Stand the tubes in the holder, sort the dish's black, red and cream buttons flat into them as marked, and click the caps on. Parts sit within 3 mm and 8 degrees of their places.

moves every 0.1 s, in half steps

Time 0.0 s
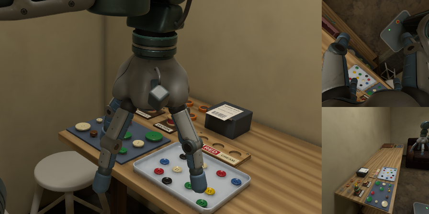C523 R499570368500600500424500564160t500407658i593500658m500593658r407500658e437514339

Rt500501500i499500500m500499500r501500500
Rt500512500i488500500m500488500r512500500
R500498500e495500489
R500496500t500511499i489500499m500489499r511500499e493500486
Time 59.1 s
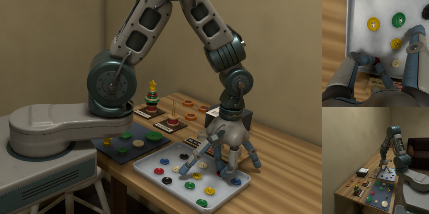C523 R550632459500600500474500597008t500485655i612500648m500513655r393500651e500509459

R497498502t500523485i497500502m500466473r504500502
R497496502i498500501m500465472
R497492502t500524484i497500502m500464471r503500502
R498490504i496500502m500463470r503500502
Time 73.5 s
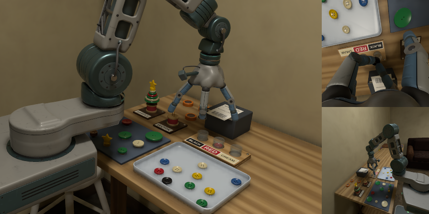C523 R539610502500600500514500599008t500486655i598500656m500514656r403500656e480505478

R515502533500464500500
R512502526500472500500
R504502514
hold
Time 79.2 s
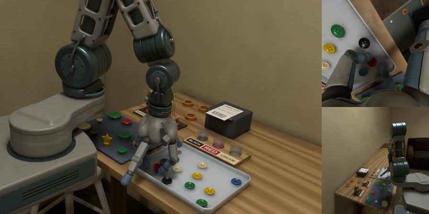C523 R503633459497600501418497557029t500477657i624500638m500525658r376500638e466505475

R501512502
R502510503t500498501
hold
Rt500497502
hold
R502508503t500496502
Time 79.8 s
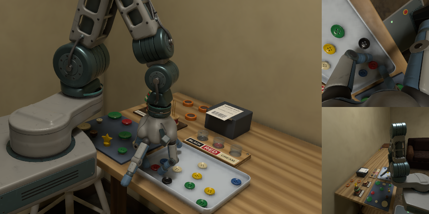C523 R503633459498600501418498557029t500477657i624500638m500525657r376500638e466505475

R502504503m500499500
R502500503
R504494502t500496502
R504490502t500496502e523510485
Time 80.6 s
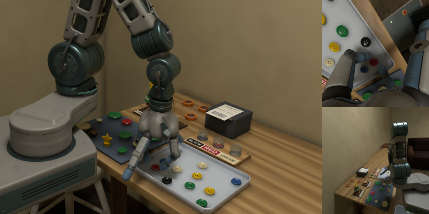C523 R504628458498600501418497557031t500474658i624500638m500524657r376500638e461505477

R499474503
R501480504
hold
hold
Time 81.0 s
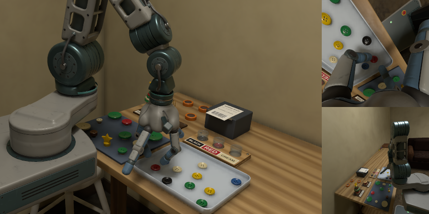C523 R504625458498600501418498557031t500475658i624500638m500525657r376500638e457504478

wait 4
R501502504
hold
hold
hold
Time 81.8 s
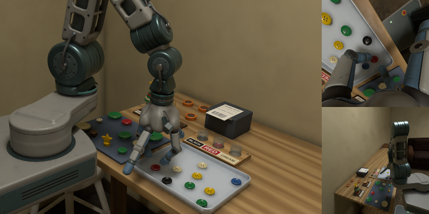C523 R504625459498600501418497557031t500475658i624500638m500525657r376500638e457504478

R506488498498500497500e526508485
R516478494497502495500
R512482497
R504494502499500498500
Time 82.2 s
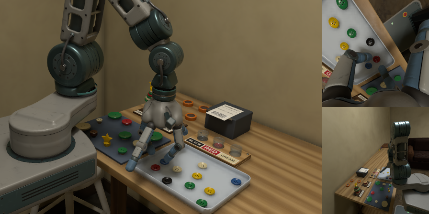C523 R507621457500600500418500558031t500475658i624500638m500525657r376500638e454504479

R499502503
hold
hold
R497504507500516500500
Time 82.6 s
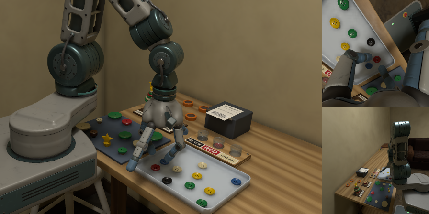C523 R507621457500600500418500557031t500475658i624500638m500525657r376500638e454504479

R493508512500532500500
R493510514500538500500
R494510513500538500500
R493510512500538500500
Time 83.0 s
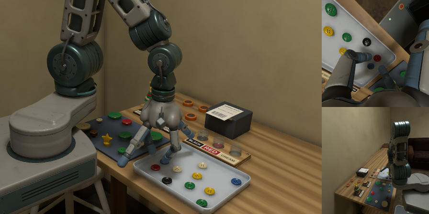C523 R506623459500600500435500576031t500475658i624500638m500525657r376500638e454504479

R493510512500538500500
R493512512500538500500
R495512511500538500500
R497512509500538500500
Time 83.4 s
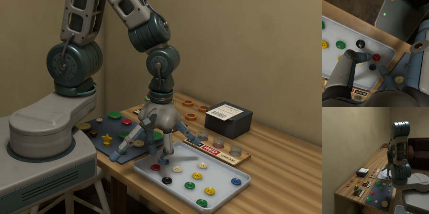C523 R505625460500600500459500591031t500475658i624500638m500525657r376500638e455504479

R498514508500536500500
R496522508500530500500
R496530508500524500500
R497534507500514500500
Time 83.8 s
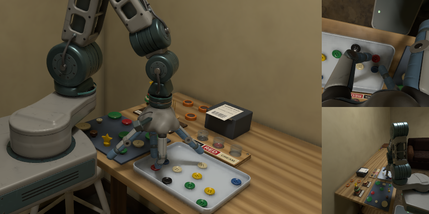C523 R504629461500600500480500598031t500475658i624500638m500525657r376500638e459505478

R498532504
R498520504
R498508504
hold
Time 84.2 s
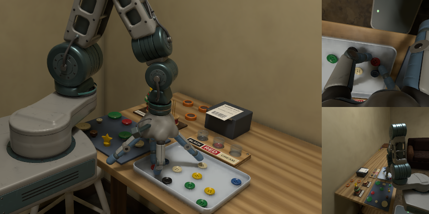C523 R504633462500600500483500598031t500475657i624500638m500525657r376500638e463506477

hold
Rt500505500m500495500
hold
Rt500505500m500495500
Rt500505500m500495500
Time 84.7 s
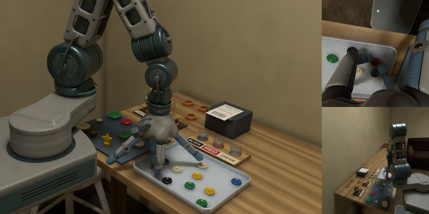C523 R504633462500600500482500598022t500480658i624500638m500521657r376500638e463506477

Rt500505500m500495500
Rt500505497m500492496
Rt500504497i498500501r501500501
R499502503t500506497i498500502m500489495r502500502
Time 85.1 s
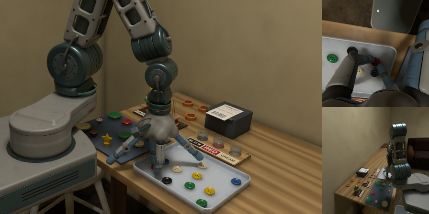C523 R504633462500600500482500598015t500483656i624500639m500517656r376500638e463506477

Ri497500503m500493498
Ri496500503m500495498r502500502
Rt500504499m500494498
Ri498500502m500493496r502500502
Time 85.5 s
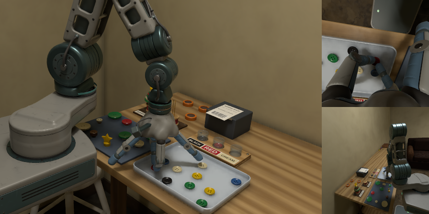C523 R504632462500600500482500598008t500486656i619500642m500514656r379500641e462506477

Rt500505498i497500502m500492496
R498504504t500506497i497500502m500490495
hold
R498502504t500507496i498500502m500488494r501500501
Rt500508496m500487493
Rt500509495m500485492r501500501
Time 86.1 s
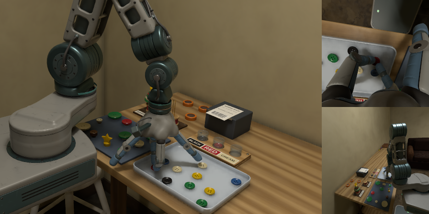C523 R504632462500600500482500598008t500486656i616500645m500514656r381500642e462506477

R499504503
Rt500510494m500483490r501500501
hold
Rt500512494m500481489r501500501
Rt500513493m500480488
Rm500479487r501500501
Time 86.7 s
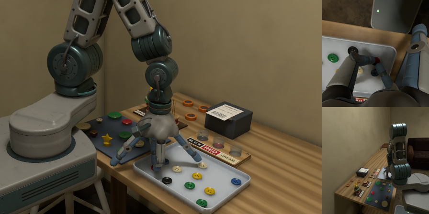C523 R504632461500600500482500598008t500486656i615500646m500514656r383500644e462506477

Rt500514492i499500500m500478486
Ri499500501m500477485r502500501
Rt500515491i497500502m500476484r502500501
R498502504t500516491i495500503m500475484r503500502
R498498504t500517490i497500502m500474483r507500505
R498492504i496500503m500473482r507500505
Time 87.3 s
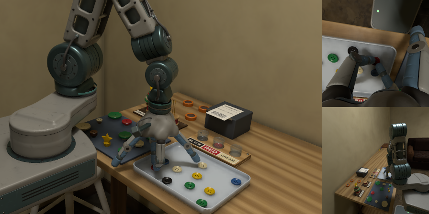C523 R504632461500600500482500598008t500486656i611500649m500514656r386500646e462506478

R498478504t500518489i494500504m500472481r507500505e508504490
R501460504t500519489i495500503m500471480r506500504e488502493
R504440509t500520488i498500501m500470479r505500503
R514422514500498500500t500520487i498500501m500469478
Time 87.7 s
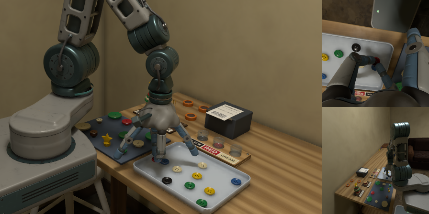C523 R505624462500600500482500598008t500486656i606500652m500514656r394500652e453505480

R533426528500496500500t500521487i496500502m500468477r503500501
R554442541500494500500r503500502
R569466553i496500502r504500502
R577486559500496500500i496500502r505500502
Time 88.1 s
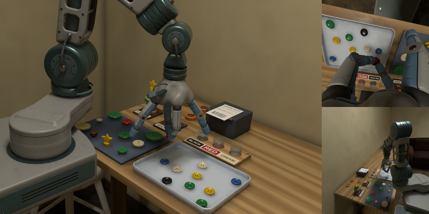C523 R515611469501600500479500598008t500487656i602500654m500514656r398500654e450504482

R579496561500496500500i496500502r502500501
R580502560500494500500i496500502r503500501
R580504560
R580504560502496499500
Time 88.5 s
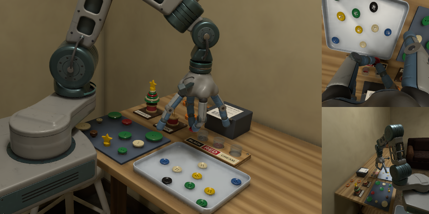C523 R532610481500600499476500597008t500487656i598500656m500514656r402500655e465507484

R577502559502496499500
R573502555502496499500
R564504549501496497500
R553504540501496497500
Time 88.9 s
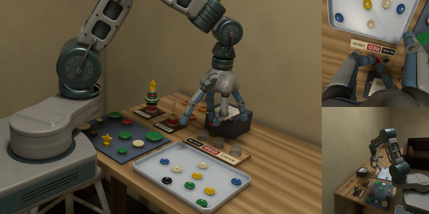C523 R548610492500600500473500596008t500487656i598500656m500514656r403500656e479512488

R532502527
R513502513
hold
hold
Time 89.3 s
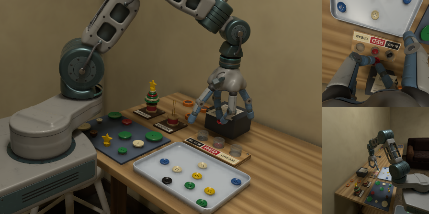C523 R553610495500600500472500596008t500487656i598500656m500514656r403500656e482514489

hold
hold
hold
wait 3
R497524502
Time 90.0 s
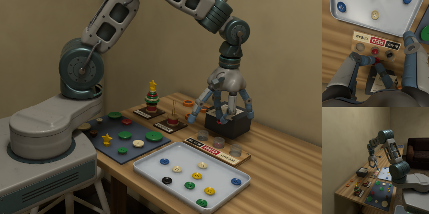C523 R553610495501600500472500596008t500487656i598500656m500514656r403500656e482514488

R497548502e550528488
R498560501
R497558502
R497546499
